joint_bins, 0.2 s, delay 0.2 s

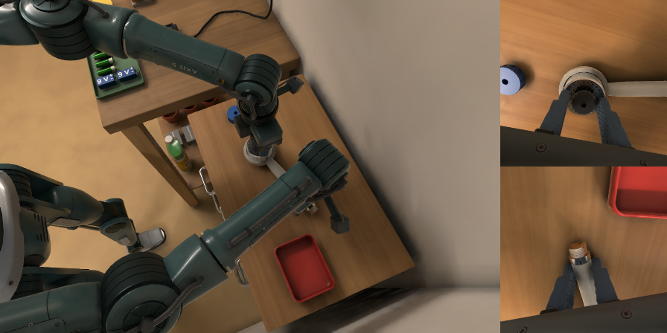R joints 62 8 -45 35 43 -87 -89, 621 -176 16, 0 2 -100, -96 -27 -1, 23. L joints 79 -12 -96 27 -91 79 -139, 578 -28 55, -1 0 -100, 3 -100 0, 37. Torso joints 505. Base. Camera 472 -304 636, 11 37 -92, 92 -38 -5

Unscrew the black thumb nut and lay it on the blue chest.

128 128 128 128 128 128 128 3 128 129 128 129 128 128 128 1 128 128 128 128
